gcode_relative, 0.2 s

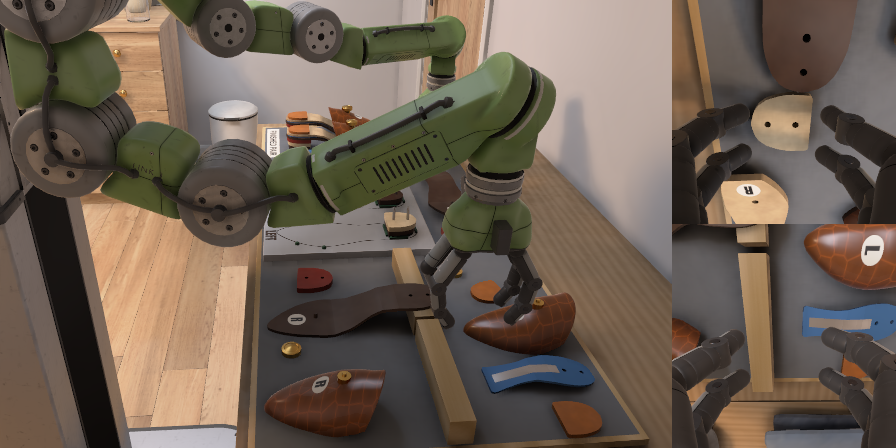R 513 -259 127, 0 0 -100, 100 3 0, 59, tips 19 -38 147, 18 37 147, -18 37 146, -18 -37 147. L 618 429 40, 0 0 -100, -100 -1 0, 54, tips 19 36 146, 18 -35 146, -18 -35 146, -18 35 146. Base. Camera 300 -845 565, 7 87 -48, 100 -7 1

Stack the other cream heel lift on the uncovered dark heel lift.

T1 G91 G1 X0.0 Y0.0 Z0.0 A0.0 B0.0 C0.0 S59.1
T2 G91 G1 X0.2 Y-1.1 Z-0.3 A0.0 B0.0 C0.0 S54.7
